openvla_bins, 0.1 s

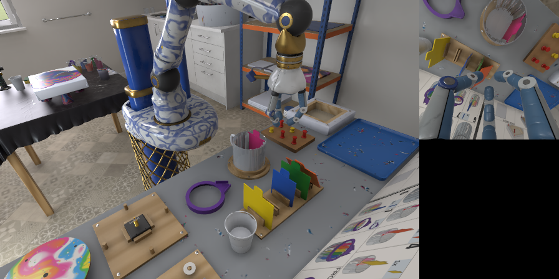R 198 -55 666, 7 82 57, 80 -39 45, 23, tips 0 -20 147, 17 9 146, -17 10 146. Camera 570, -7 -82 -56

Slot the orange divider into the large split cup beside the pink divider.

136 140 121 128 128 128 45 128 128 128 128 128 128 128 128 128
